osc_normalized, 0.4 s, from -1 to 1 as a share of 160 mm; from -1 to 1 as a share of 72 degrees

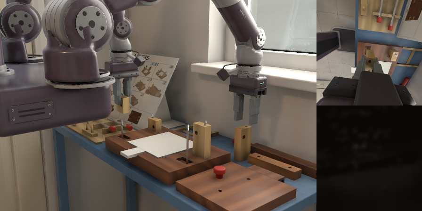R 567 -172 129, -1 0 -100, 2 -100 0, 43. L 338 133 160, 2 2 -100, 100 -5 1, 23. Base. Camera -213 -820 409, 57 79 -24, 81 -59 -1

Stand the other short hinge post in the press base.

[0.000, 0.000, 0.000, 0.000, 0.000, 0.000, 0.09, -0.007, -0.043, -0.081, -0.001, 0.000, 0.024, 0.99, 0.000, 0.000, 0.000]
